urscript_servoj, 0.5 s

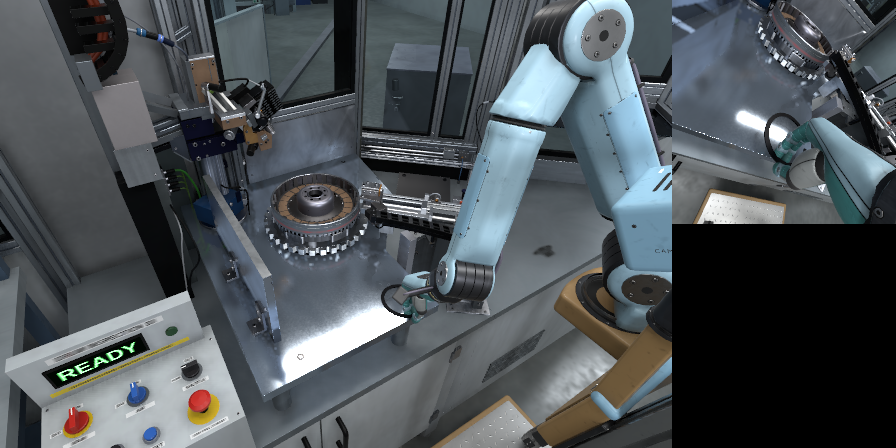R joints -33 29 39 142 95 -50 -22, 442 246 29, -7 2 -100, 98 -21 -8, 3, tips 15 38 124, 24 55 126, 7 57 125, -10 41 57, -22 41 51. Torso joints 667. Camera 64 657 727, 67 -38 -64, -50 -87 0
servoj([-0.5798, 0.5084, 0.6815, 2.4863, 1.6578, -0.8745, -0.3816])
rq_move(246)
set_thumb([0.015, 0.038, 0.124])
set_index([0.024, 0.055, 0.126])
set_middle([0.007, 0.057, 0.125])
set_ring([-0.010, 0.041, 0.057])
set_little([-0.022, 0.041, 0.051])
set_torso([0.667])

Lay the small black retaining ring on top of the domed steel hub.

servoj([-0.5205, 0.4822, 0.6657, 2.4363, 1.6791, -0.8461, -0.5015])
rq_move(255)
set_thumb([0.017, 0.056, 0.117])
set_index([0.022, 0.046, 0.122])
set_middle([0.006, 0.048, 0.121])
set_ring([-0.011, 0.042, 0.057])
set_little([-0.021, 0.041, 0.052])
